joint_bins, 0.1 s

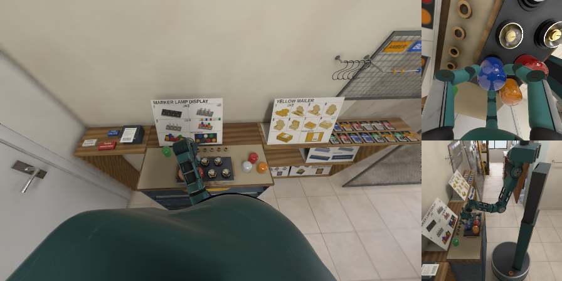R joints -48 12 107 -15 -82 -159, 377 290 91, 0 0 -100, -91 -41 0, 48, tips 0 -32 151, 28 16 152, -28 16 152. Torso joints 797. Base. Head 25 55. Camera 95 31 801, 51 24 -82, 43 -90 0

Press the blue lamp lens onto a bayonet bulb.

129 127 127 129 130 130 58 128 128 128 128 128 128 128 128 128 128 128 128 128 128 128
